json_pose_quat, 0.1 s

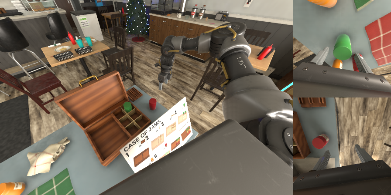R 568 -388 181, 0 0 -100, 49 -87 0, 79. L 367 698 96, 9 19 -98, -89 46 1, 81. Base. Head -26 49. Camera 121 -34 673, 59 -29 -75, -43 -90 0
{"right": {"position": [0.568, -0.388, 0.181], "rotation": [0.002, -0.968, -0.251, 0.000], "gripper": 0.079}, "left": {"position": [0.367, 0.698, 0.096], "rotation": [0.091, -0.516, 0.850, 0.058], "gripper": 0.081}, "base": [0.000, 0.000, 0.000], "head": [-0.449, 0.849]}

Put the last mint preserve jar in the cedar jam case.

{"left": {"position": [0.367, 0.698, 0.082], "rotation": [0.093, -0.516, 0.850, 0.059]}}
